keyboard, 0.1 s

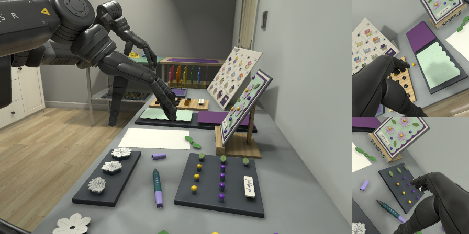R -66 169 493, 10 99 -3, 96 -9 26, 96, tips 15 -12 123, 21 106 124, 4 106 125, -13 107 122, -28 104 102. L -142 136 982, 0 100 0, -100 0 6, 96, tips 15 12 123, 21 -106 124, 4 -106 125, -13 -107 122, -28 -104 102. Base. Camera 325, 1 32 95, 100 -3 0

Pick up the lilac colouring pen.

R> a3 f2 s2 i1 e1 j1
